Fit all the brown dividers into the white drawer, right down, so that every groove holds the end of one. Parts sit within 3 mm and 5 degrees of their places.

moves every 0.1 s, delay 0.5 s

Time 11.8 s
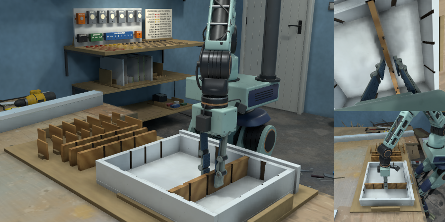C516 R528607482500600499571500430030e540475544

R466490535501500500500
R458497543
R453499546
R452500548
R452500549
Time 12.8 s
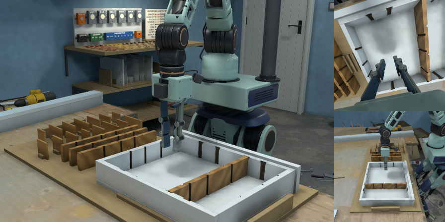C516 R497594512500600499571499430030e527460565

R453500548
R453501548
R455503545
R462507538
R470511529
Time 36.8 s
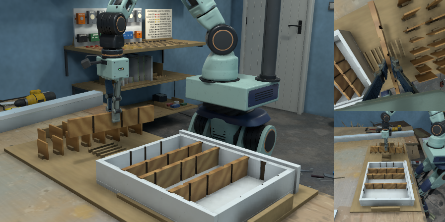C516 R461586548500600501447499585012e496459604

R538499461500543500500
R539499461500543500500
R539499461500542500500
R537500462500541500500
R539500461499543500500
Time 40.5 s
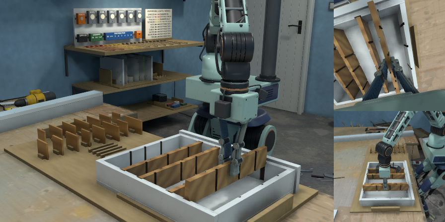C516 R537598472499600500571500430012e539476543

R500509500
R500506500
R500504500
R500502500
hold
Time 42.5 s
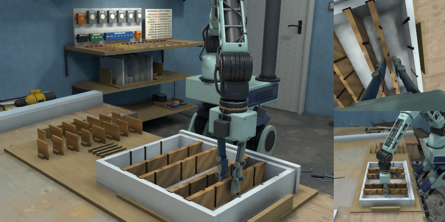C516 R537607472499600500571500430024e539481540

R473491542501488500500
R467497551500485500500
R463499557500483500500
R463500556501482500500
R463501556501482500500
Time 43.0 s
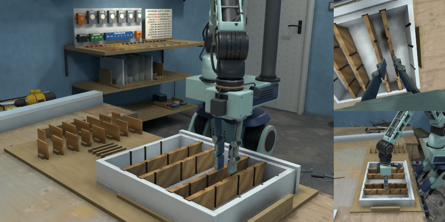C516 R532594479499600500576500435024e536470549

R462500558501482500500
R461499559501483501500
R462500558501482501500
R463500557501482500500
R463500557501483500500
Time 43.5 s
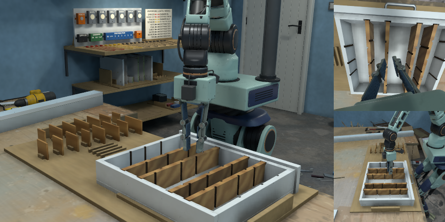C516 R513594509500600499592500462024e526458567

R462500557501483501500
R462500558501482501500
R462500558501482500500
R462500558501482500500
R462500558502482501500
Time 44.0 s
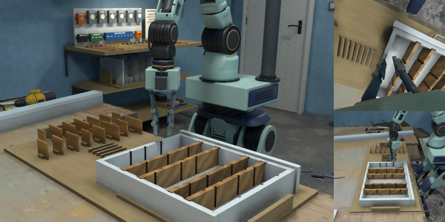C516 R494594537500600499600500491024e520453582

R463500557502482501500
R462500557501482501500
R461500558501482501500
R463500558501483500500
R464501556501483500500
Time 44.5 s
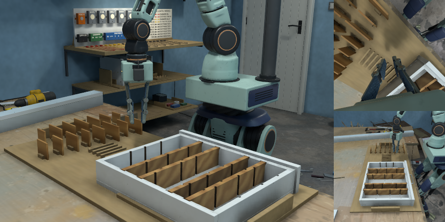C516 R471594572500600499596500528024e512451602

R465503553501483501500
R470507545501486501500
R478511534501490501500
R486513521501494501500
R493511510501496501500
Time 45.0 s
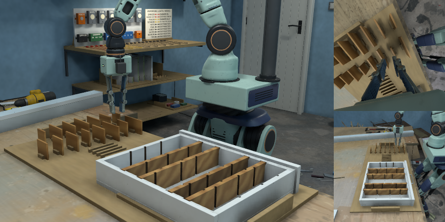C516 R451594603501600500582500557024e503455618

R497507502
R499503500
hold
hold
hold
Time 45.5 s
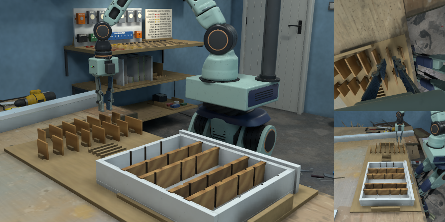C516 R440599619500600500571500571024e495461627

R500501500
hold
hold
hold
R501506499
R501513499500500499500
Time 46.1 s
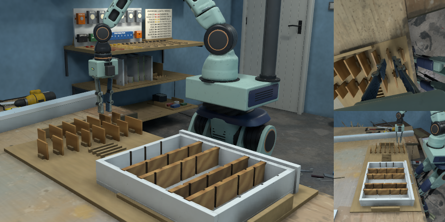C516 R440600619500600501570500571024e495462627

R500518499
R500519500
R500516500
R500512500
R500507500
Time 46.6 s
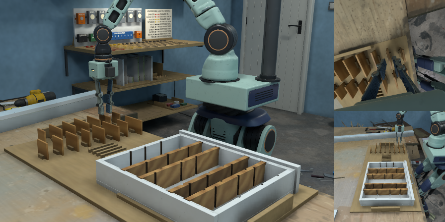C516 R440602619500600501570499571024e494462627

R500503500500500500476
hold
hold
hold
hold
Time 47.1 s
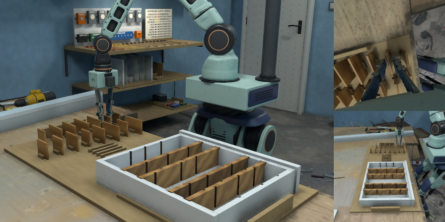C516 R440611619501600501570499571024e488467627

hold
R500499500
R500491500
R500480500
R501466500
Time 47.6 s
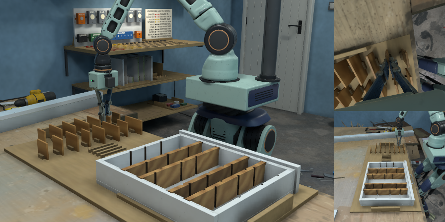C516 R440611619501600501570499571005e488467627

R502457498500500500500
R508457492
R516463482
R526475470
R534486460
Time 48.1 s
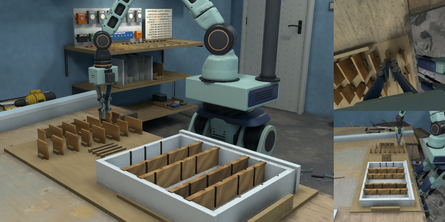C516 R440602619500600501570499571004e493463627

R540495454
R542499452
R544500450
R544500449
R544500449
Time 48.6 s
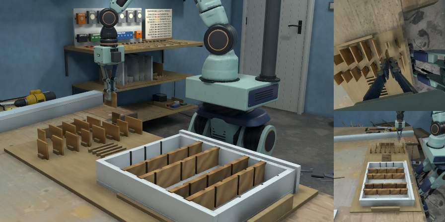C516 R451585607500600501570499571004e510452620

R544501450
R544501450
R544500449
R544500449
R544501450
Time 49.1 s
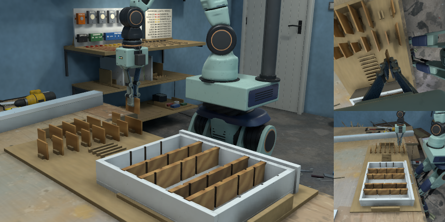C516 R475585580500600501570499571004e522447609

R543501451
R544500449
R543500449
R543500450
R544501449
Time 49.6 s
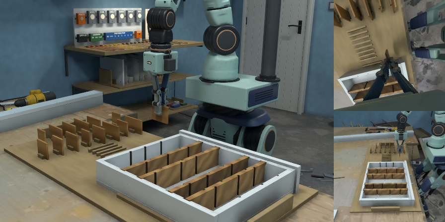C516 R496585556499600502571499571004e527446602

R544500450e493513466
R543500451
R543500451
R545500450
R544500450
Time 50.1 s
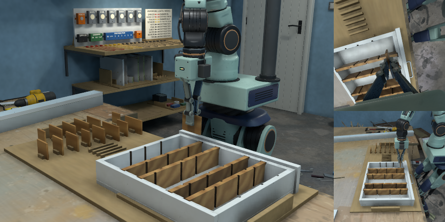C516 R522585527499600501570500571004e524450586

R541500453
R537501457
R530502465
R522504475
R512505486
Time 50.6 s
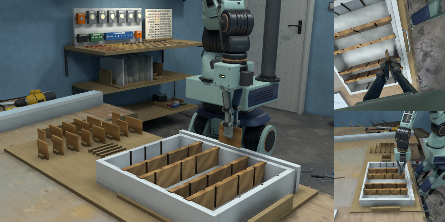C516 R544585503499600501570499571004e525458569

R505505494
R501504498
hold
R500501500
hold
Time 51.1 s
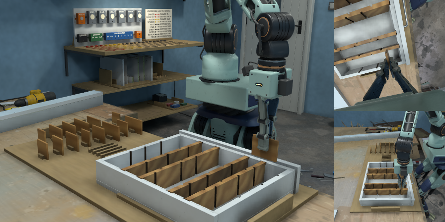C516 R561587483499600501570500571004e532469551

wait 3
R499507500
R499514501
R500515501
R500511500
R500507500
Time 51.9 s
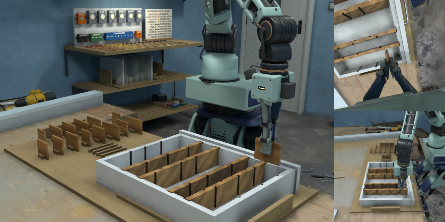C516 R562588483500600500570500571004e532470550

R500505500
R501502500
hold
R501500499
R500501499
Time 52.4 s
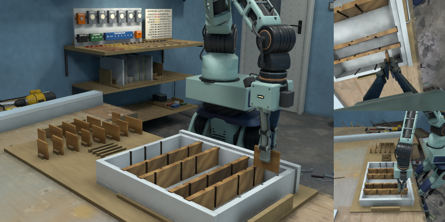C516 R561594483500600500570500571004e532472548

hold
R500500501
R499500501
R499500500
R499501500
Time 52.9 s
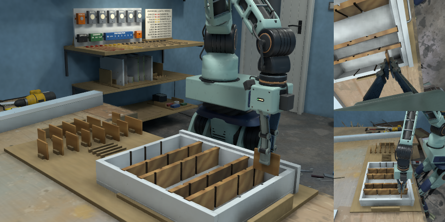C516 R561595483499600500570500571004e532473547

R501501500500500501500
R501501500
hold
hold
R499505500
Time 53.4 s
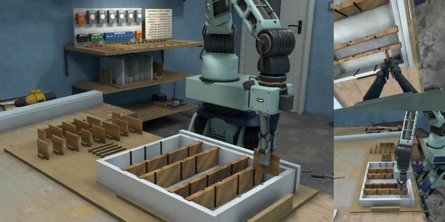C516 R561595483500600500570500571004e532473547

R500510500
R500516500
R500520500
R500519500
R500516500
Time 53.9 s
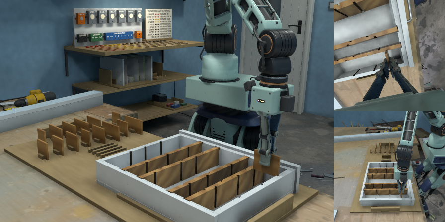C516 R561596483499600500570501571004e533473547

R500513500
R500510500
R500506500
R500503500
hold
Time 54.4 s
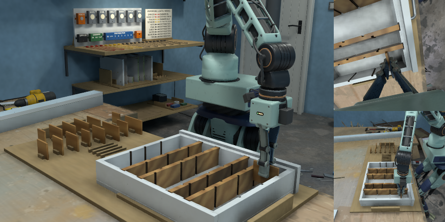C516 R561605483499600500570501571004e533478543

hold
R500500500
hold
hold
hold
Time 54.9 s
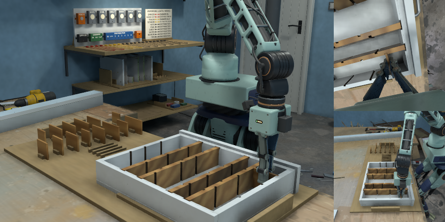C516 R561608483499600500570501571004e533479542

R500501500500500500518
hold
hold
hold
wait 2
R500496500
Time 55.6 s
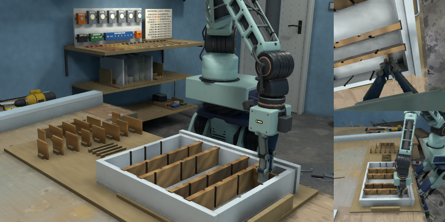C516 R561608483499600500570501571009e533479541

R500488500
R499480501
R496472504
R488470510
R475478520
